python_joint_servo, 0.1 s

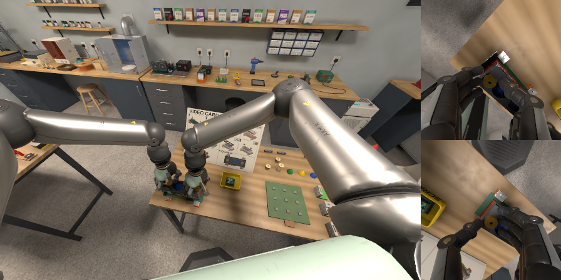R joints 96 11 -115 107 -64 0 72, 425 -6 86, -1 3 -100, -38 92 3, 31, tips 0 -25 145, 23 20 146, 0 24 147, -23 20 146. L joints 100 23 -121 106 -63 3 -77, 475 119 86, -2 3 -100, 38 -92 -4, 31, tips 0 24 145, 23 -22 146, 0 -24 147, -23 -22 146. Torso joints 775. Base. Head -10 46. Camera 135 -14 703, 68 -12 -72, -17 -98 0
right.servo_j([1.680, 0.187, -2.003, 1.865, -1.116, -0.008, 1.261])
right.gripper.move(0.031)
right.move_thumb(0.000, -0.025, 0.145)
right.move_index(0.023, 0.020, 0.146)
right.move_middle(0.000, 0.024, 0.147)
right.move_ring(-0.023, 0.020, 0.146)
left.servo_j([1.747, 0.396, -2.115, 1.845, -1.108, 0.044, -1.341])
left.gripper.move(0.031)
left.move_thumb(0.000, 0.024, 0.145)
left.move_index(0.023, -0.022, 0.146)
left.move_middle(0.000, -0.024, 0.147)
left.move_ring(-0.023, -0.022, 0.146)
torso.move(0.775)
base.move(0.000, 0.000, 0.000)
head.move(-0.174, 0.804)

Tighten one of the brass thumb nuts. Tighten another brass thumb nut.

right.servo_j([1.738, 0.151, -2.071, 1.858, -1.049, 0.049, 0.786])
right.move_index(0.023, 0.023, 0.146)
right.move_middle(0.000, 0.024, 0.146)
right.move_ring(-0.023, 0.023, 0.146)
left.servo_j([1.697, 0.431, -2.045, 1.829, -1.162, 0.033, -0.882])
left.move_thumb(0.000, 0.025, 0.145)
left.move_index(0.023, -0.023, 0.146)
left.move_middle(0.000, -0.023, 0.146)
left.move_ring(-0.023, -0.023, 0.146)
torso.move(0.774)
